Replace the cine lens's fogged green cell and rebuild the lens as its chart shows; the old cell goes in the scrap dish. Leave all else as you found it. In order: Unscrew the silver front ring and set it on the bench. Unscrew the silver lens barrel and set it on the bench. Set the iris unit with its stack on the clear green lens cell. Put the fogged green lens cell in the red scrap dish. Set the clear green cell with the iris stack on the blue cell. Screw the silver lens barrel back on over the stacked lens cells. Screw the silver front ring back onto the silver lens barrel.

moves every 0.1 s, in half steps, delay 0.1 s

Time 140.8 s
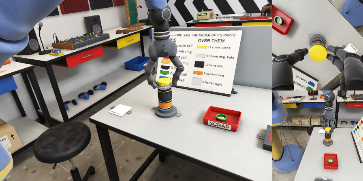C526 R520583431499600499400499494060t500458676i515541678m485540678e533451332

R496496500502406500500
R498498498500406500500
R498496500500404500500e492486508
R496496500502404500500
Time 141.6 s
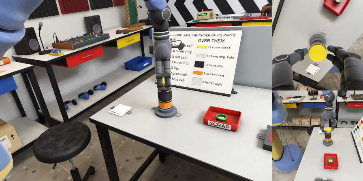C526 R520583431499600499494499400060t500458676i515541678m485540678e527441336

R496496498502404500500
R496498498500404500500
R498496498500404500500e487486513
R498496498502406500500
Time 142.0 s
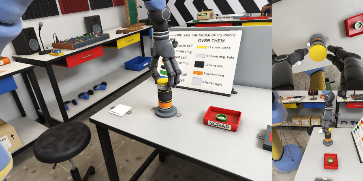C526 R520583431499600499563500422060t500458676i515541678m485540678e522435339

R496496498502406500500
R496496498500406500500
R496496498500434500500
R498496498500472500500
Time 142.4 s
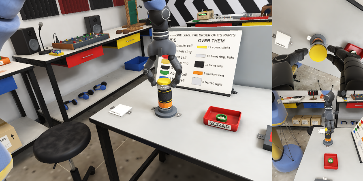C526 R520583431500600499599500483060t500458676i515541678m485540678e518431341

hold
hold
R498498500500506500500t500502500i500498500m500498500e514516497
R498496500500508500500t500510500i500489500m500490500e522524491
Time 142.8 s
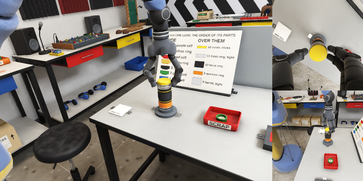C526 R520583431499600499600501495060t500458676i515541678m485540678e517430342

R498498498500508500500t500503500i500497500m500498500e524528489
R498498498500506500500t500509498i500493498m500493499e522526491
R496498498500506500500t500517495i500488496m500488497e514518495
R496496498500512500500t500522494i500484496m500484496e508512500
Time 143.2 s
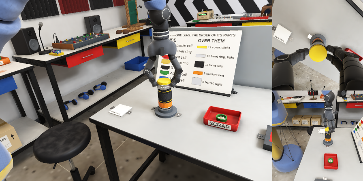C526 R520583431499600499599501490052t500462677i515536678m485537678e521434339

R498496500500542498500
R498496500500576498500t500522494i500483496m500483496
R498496500500592500500t500521494
R500496500500596500500
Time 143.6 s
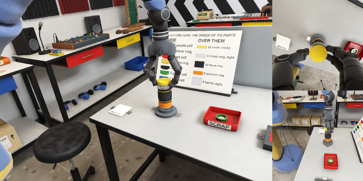C526 R520583431500600499591500459049t500464676i515536678m485535678e523437338

R500496498500596500500
R498496498500594500500e524534491
R498496498500594498500
R500496498498594498500
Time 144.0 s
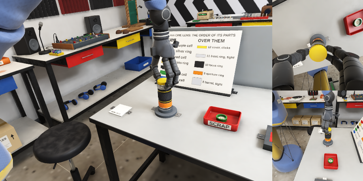C526 R520583431499600500541500409049t500464676i515535678m485535678e527442335

R498494498498592500500
R498494498500590500500e508514496
R500496498500588500500
R500494498500590500500
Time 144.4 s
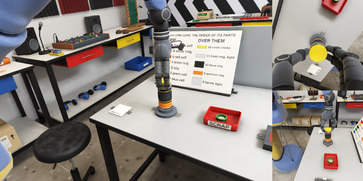C526 R520583431499600499473499404049t500464676i515535678m485535678e530446334

R498496498500594500500
R498496496498594498500
R498494496498594500500
R498494498498596500500
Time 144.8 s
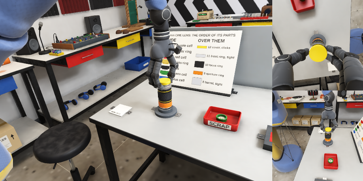C526 R520583431500600500417499444049t500464676i515535678m485535678e532449333

R498496496500596500500
R498494496500594500500
R498494496500594500500e514526495
R498496498498594500500
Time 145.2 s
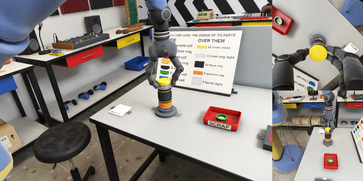C526 R521583431500600500401500513049t500464676i515535678m485535678e534453331

R498494498498594500500
R498494498500594500500
R498496498500594500500e514526491
R498494498500596500500
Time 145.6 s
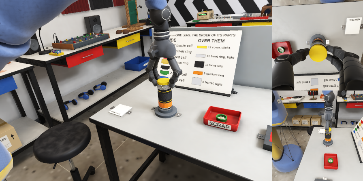C526 R520583431499600499434500575049t500464676i515535678m485535678e536457330

R498494498500596500500
R496494498500594500500
R498494498500594500500e510524498
R498494498500574500500
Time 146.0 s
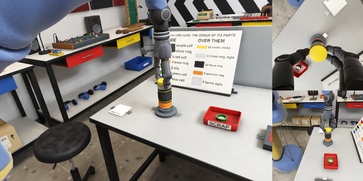C526 R520583431499600499500501600049t500464676i515536678m485535678e538460329

R498494498500534500500
hold
hold
R498494500500504500500t500516496i500487497m500487497
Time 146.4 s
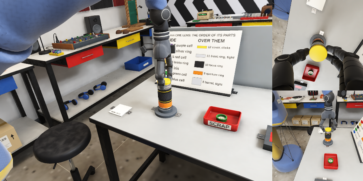C526 R520583431499600499533501594049t500464676i515536678m485535678e539463329

R496494500500508500500t500505499i500496499m500496499
Rt500499500i500501500m500501500
Rt500498500i500502500m500502500
R498496500500494498500t500497500i500503500m500503500
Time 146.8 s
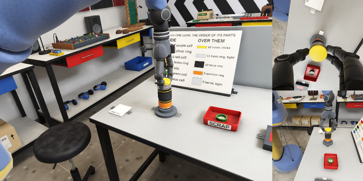C526 R520583431499600499537501593051t500462676i515537678m485536678e538463329

R498496500500482498500t500497500i500503500m500503500
R498496498500450500500i500503500e492482504
R498498498500420500500
R498496500500408500500m500501500
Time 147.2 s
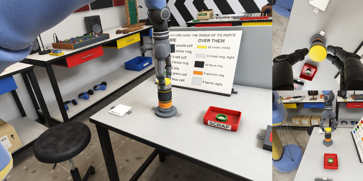C526 R520583431500600499519501598058t500459676i515540678m485539678e537460330

R498496498500406500500t500499500m500501500
R498496498500404500500
R498496500500404500500m500501500
R498496500500406500500e496492502
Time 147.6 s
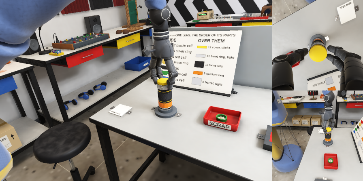C526 R520583431500600499450501586060t500458676i515541678m485540678e535455331

R498496500500406500500
R500498498500404500500
R498498500502404500500
R498496500502406500500
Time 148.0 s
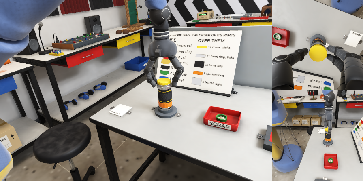C526 R520583431500600499405500531060t500458676i515541678m485541678e533451332

R498496500500406500500
R496496500500404500500
R496498500500404500500
R498496498500406500500e492488506
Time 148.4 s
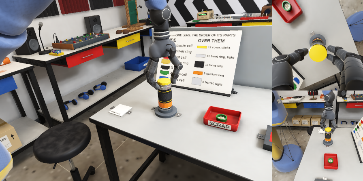C526 R520583431499600499408499460060t500458676i515541678m485541678e530447334

R498496498502406500500
R498496500502404500500
R496496500500404500500
R494496500500406500500
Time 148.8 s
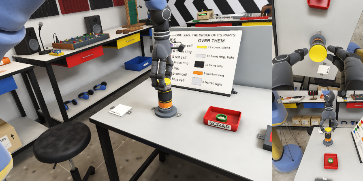C526 R521583431499600499458499409060t500458676i515541678m485541678e527442335

R496498498500406500500
R498498498502404500500
R496496498502404500500
R496496498500406500500
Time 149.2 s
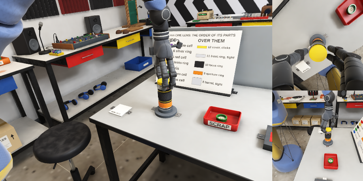C526 R520583431499600499529499404060t500458676i515541678m485541678e523437338

R496496498500406500500
R496496498500408500500e488488510
R498496498500438500500
R498498498500476500500
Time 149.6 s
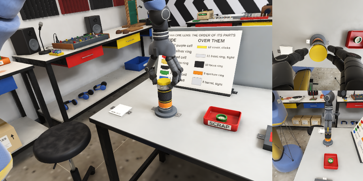C526 R520583431500600499585500447060t500458676i515541678m485541678e519431341

hold
hold
R498496498500504500500t500502500i500498500m500498500e512514496
R498496498500508500500t500511500i500489500m500489500e522524489
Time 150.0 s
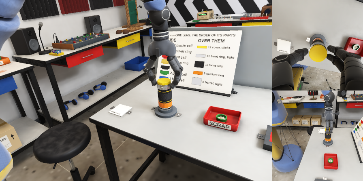C526 R520583431500600499590500457060t500458676i515541678m485541678e518431341

R498496500500508500500t500503500i500498500m500498500e524526489
R498498500500506500500t500509498i500493499m500494499e520524491
R498498500500506500500t500516495i500489497m500489497
R498496498500512500500t500521494i500485496m500485496
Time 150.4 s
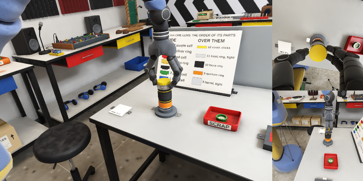C526 R520583431499600499588500452052t500462676i515536678m485536678e522435339

R498496498500546500500
R498496500500580500500t500521494i500483496m500484496
R500496500500596498500t500521494
R500496498500598498500
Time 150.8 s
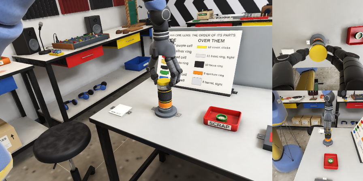C526 R520583431499600499567500426049t500464676i515535677m485535677e524438337

R498496498500598500500m500484497
R500496498500596500500e522532491
R500496498500594500500
R500496498500594500500
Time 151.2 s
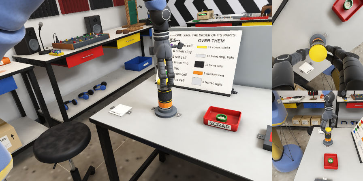C526 R520583431499600500499500400049t500464676i515535677m485535678e528443335

R500496498498592498500e506510502
R498496498498588498500
R498496498500588500500
R500496496500590500500
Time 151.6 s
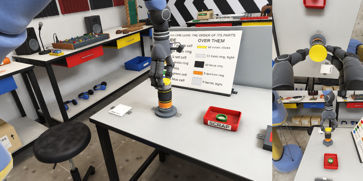C526 R520583431500600499435499424049t500464676i515535678m485535678e530446334

R500494496498592500500
R498496498498594500500
R498496496500594498500
R498494496500594498500
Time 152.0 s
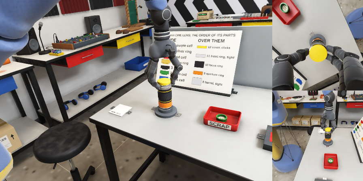C526 R521583431499600499401499483049t500464676i515535678m485535678e532451332

R498496496500594500500
R498496496498594500500e514526497
R498494498498594500500
R498496498500594500500
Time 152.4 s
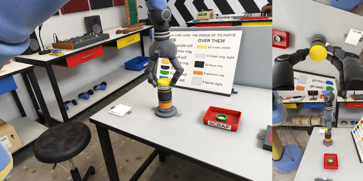C526 R520583431499600499415500552049t500464676i515535678m485535678e535455331

R496496498500594500500
R496494498500594500500
R498494498498594500500e510520500
R498496498498594500500
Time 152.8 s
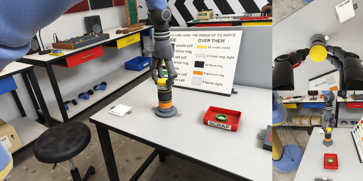C526 R520583431499600500470500595049t500464676i515535678m485535678e536458330

R496496498500592500500
R498494498500562498500
R498494498500524500500
hold
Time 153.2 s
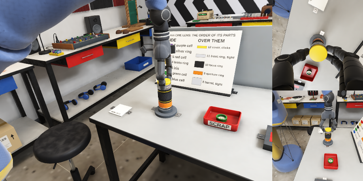C526 R520583430500600500531500595049t500464676i515535678m485535678e538461329

R498494498500500500500
hold
Rt500518496i500486497m500486497
R498494500498502500500t500507499i500494499m500494499
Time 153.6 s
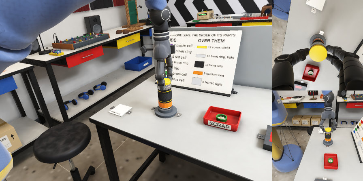C526 R520583430499600500534500594049t500464676i515535678m485535678e538461329

R498494500498506500500t500499500i500501500m500501500
R496496500t500498500i500502500m500502500
Rt500498500i500503500m500503500
R498496500502496500500t500497500i500504500m500504500
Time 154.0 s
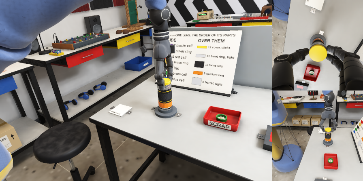C526 R520583431499600499536501593053t500461676i515537678m485537678e538461330

R498496500502488500500i500503500m500503500
R498496498500458500500e486474509
R498498498500424500500
R496496500500408500500t500499500m500501500
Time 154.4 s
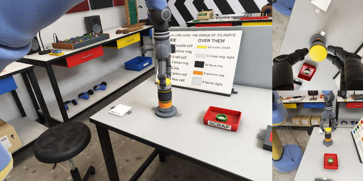C526 R520583431499600499514501599059t500459676i515540678m485540678e536458330

R498496498500404500500
R500496500500404500500t500499500
R500498500500404500500
R498498500502404500500
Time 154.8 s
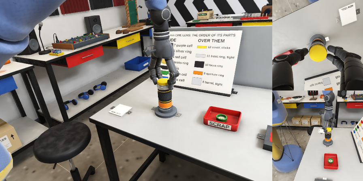C526 R520583431499600499444501583060t500458676i515540678m485541678e533452332

R498496498502404500500
R498494498500404500500
R498496500500404500500
R498498502502406500500e496494506
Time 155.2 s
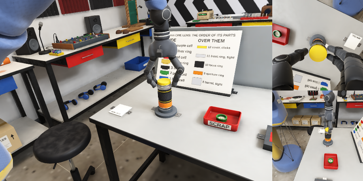C526 R520583431499600499403499524060t500458676i515540678m485541678e531448333

R498496498502410500500e502504500
R498496498500410500500
R496496500500406500500
R496496500502404500500
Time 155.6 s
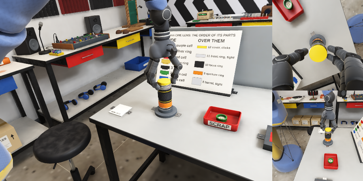C526 R521583431499600499410499456060t500458676i515540678m485541678e529445335

R496496498502404500500e490488506
R496496498500404500500
R498498500500404500500
R498498500502404500500
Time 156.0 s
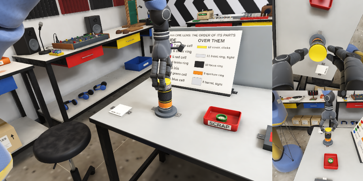C526 R520583431499600499463498407060t500458676i515540678m485541678e526440337

R496498498502404500500
R496496498502404500500
R496496498500404500500
R496496498500404500500
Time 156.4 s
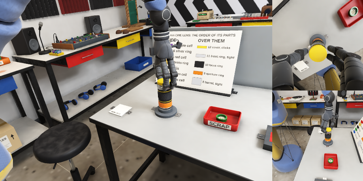C526 R520583431499600499535500406060t500458676i515541678m485541678e521435339

R496496498500404500500
R496496498502404500500
R498498498502404500500
R498496498500430500500
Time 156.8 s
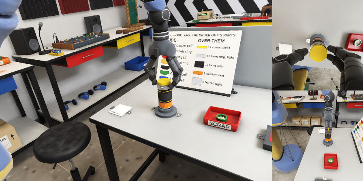C526 R520583431500600499589500454060t500458676i515541678m485541678e516429343

R498496498500470500500
hold
hold
Rt500501500i500499500m500499500e512512500
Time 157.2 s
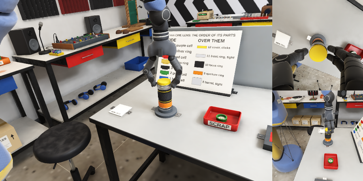C526 R520583431499600499597500475060t500458676i515541678m485541678e514426344

R496496500500504500500t500509500i500491500m500491500e518518493
R498496500500508500500t500502500i500498500m500498500e520522491
R498498498500508500500t500509498i500493499m500493499e516518495
R498498498500506500500t500516496i500488497m500488497e510510500
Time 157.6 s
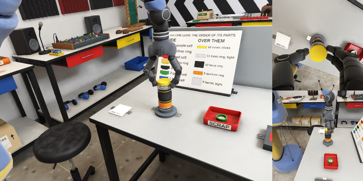C526 R520583431499600499596500472053t500461677i515537678m485537678e516429342

R496496498500506500500t500522494i500484496m500484496e506508502
R498496500500512500500
R498496500500544500500t500522494i500483496m500483496
R498496500500580498500
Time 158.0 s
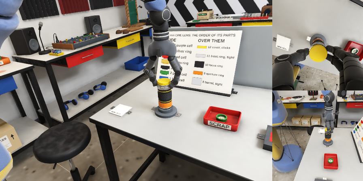C526 R520583431499600499593501462049t500464676i515535678m485535678e517430342

R498496498500598498500
R500496498500600500500
R500496498500598500500
R498496498498598500500
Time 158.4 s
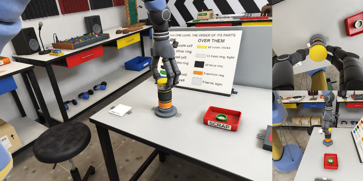C526 R520583431499600500545500410049t500464676i515535678m485535678e522435339

R498496498498598500500
R500496498500596498500
R500496498500594498500
R498494498498594500500
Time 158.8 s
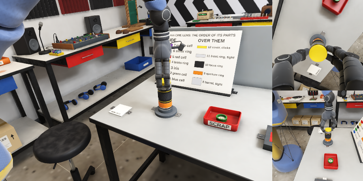C526 R520583431500600500473500404049t500464676i515535678m485535678e526440336

R498496498498594500500e522532493
R498496498500594500500
R498494496500594500500
R498494496498594500500
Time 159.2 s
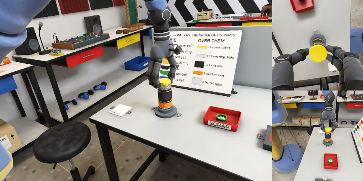C526 R520583431499600500416499445049t500464676i515535678m485535678e530446334

R498496496498594500500
R498496498498596500500
R498494496500596500500
R498494496500594500500
